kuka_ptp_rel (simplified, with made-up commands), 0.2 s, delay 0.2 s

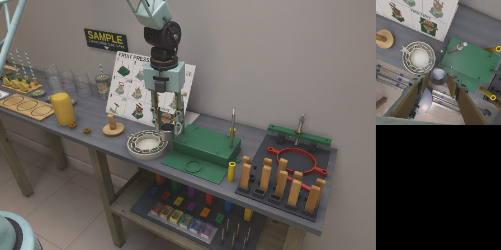R joints 8 32 119 2 28 -26, 673 -86 142, 1 2 -100, 26 -96 -2, 55. Torso joints 152. Camera -55 -586 737, 72 41 -56, 48 -88 -2

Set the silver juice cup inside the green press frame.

PTP_REL {A1 3.33, A2 1.80, A3 -0.08, A4 0.01, A5 -1.71, A6 -3.33}
GRIP(53.8)
